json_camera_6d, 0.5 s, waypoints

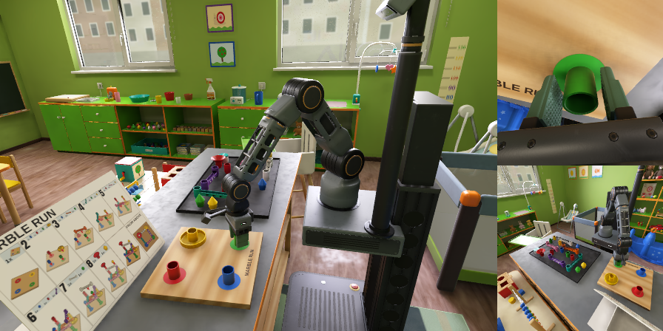R -31 237 924, 3 92 40, -40 -35 85, 46. Base. Camera 624, -4 -92 -40
{"arm": {"position": [-0.031, 0.237, 0.924], "rotation": [-0.915, 0.187, -0.358, -0.402, -0.351, 0.845], "gripper": 0.046}, "base": [0.000, 0.000, 0.000]}

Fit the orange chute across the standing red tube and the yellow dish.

{"arm": {"position": [-0.031, 0.215, 0.918], "rotation": [-0.912, 0.186, -0.367, -0.410, -0.343, 0.845], "gripper": 0.039}, "base": [0.000, 0.000, 0.000]}
